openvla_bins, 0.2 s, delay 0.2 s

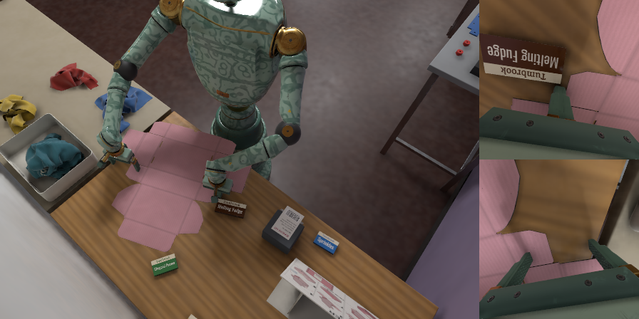R -495 24 1514, 1 51 86, -95 -26 17, 109. L -84 143 1446, 1 51 86, -95 -27 17, 0. Base. Camera 1334, 0 -50 -86

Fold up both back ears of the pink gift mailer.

128 128 128 128 128 128 255 128 128 128 128 128 128 3 128 128 128
